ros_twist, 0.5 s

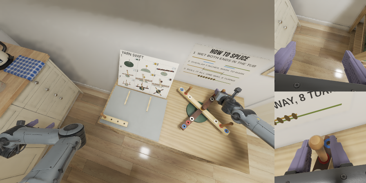R 586 -579 135, 74 -31 -60, -39 -92 0, 38. L 338 598 127, 67 -1 -74, -16 -98 -13, 94. Camera 221 2 887, 43 1 -90, 3 -100 0

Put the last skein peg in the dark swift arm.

right_twist: {linear: {x: -0.108, y: 0.120, z: 0.039}, angular: {x: 0.00, y: 0.00, z: 0.12}}
right_gripper: {position: 0.038}
left_twist: {linear: {x: 0.000, y: 0.000, z: 0.000}, angular: {x: 0.00, y: 0.00, z: 0.00}}
left_gripper: {position: 0.094}
